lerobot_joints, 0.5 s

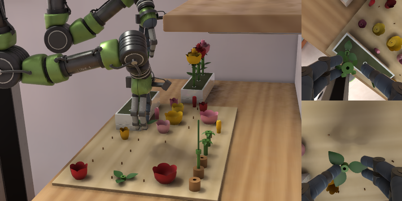R joints -9 2 102 37 -95 105, 467 -96 92, 0 -4 -100, 0 -100 4, 32, tips 0 -26 145, 12 23 146, -12 23 147. L joints 15 -7 134 39 -106 129, 398 238 224, 0 0 -100, 59 -81 0, 30, tips 0 23 146, 12 -23 147, -12 -24 147. Torso joints 768. Base. Camera 798 -1203 546, -25 91 -32, 97 25 -4
{"right_j1.pos": -9.4, "right_j2.pos": 1.6, "right_j3.pos": 101.7, "right_j4.pos": 37.3, "right_j5.pos": -94.8, "right_j6.pos": 105.1, "right_grip.pos": 25, "right_thumb_x.pos": 0.0, "right_thumb_y.pos": -26.1, "right_thumb_z.pos": 145.3, "right_index_x.pos": 11.5, "right_index_y.pos": 22.9, "right_index_z.pos": 146.5, "right_middle_x.pos": -11.5, "right_middle_y.pos": 23.1, "right_middle_z.pos": 147.0, "left_j1.pos": 15.2, "left_j2.pos": -7.5, "left_j3.pos": 134.3, "left_j4.pos": 38.8, "left_j5.pos": -106.0, "left_j6.pos": 128.7, "left_grip.pos": 24, "left_thumb_x.pos": 0.0, "left_thumb_y.pos": 23.5, "left_thumb_z.pos": 145.6, "left_index_x.pos": 11.5, "left_index_y.pos": -23.4, "left_index_z.pos": 146.9, "left_middle_x.pos": -11.5, "left_middle_y.pos": -23.6, "left_middle_z.pos": 146.7, "t1.pos": 767.7, "forward.pos": 0.0, "left.pos": 0.0, "turn_left.pos": 0.0}

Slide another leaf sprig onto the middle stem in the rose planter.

{"right_j1.pos": -25.3, "right_j2.pos": 2.8, "right_j3.pos": 113.3, "right_j4.pos": 34.0, "right_j5.pos": -96.4, "right_j6.pos": 124.9, "right_grip.pos": 14, "right_thumb_x.pos": 0.0, "right_thumb_y.pos": -23.4, "right_thumb_z.pos": 144.8, "right_index_x.pos": 11.5, "right_index_y.pos": 20.7, "right_index_z.pos": 145.9, "right_middle_x.pos": -11.5, "right_middle_y.pos": 21.2, "right_middle_z.pos": 146.7, "left_j1.pos": 12.0, "left_j2.pos": 7.8, "left_j3.pos": 122.8, "left_j4.pos": 38.2, "left_j5.pos": -107.7, "left_j6.pos": 132.8, "left_grip.pos": 24, "left_thumb_x.pos": 0.0, "left_thumb_y.pos": 23.6, "left_thumb_z.pos": 145.6, "left_index_x.pos": 11.5, "left_index_y.pos": -22.7, "left_index_z.pos": 146.9, "left_middle_x.pos": -11.5, "left_middle_y.pos": -22.8, "left_middle_z.pos": 146.7, "t1.pos": 767.7, "forward.pos": -0.1, "left.pos": 0.2, "turn_left.pos": 0.0}
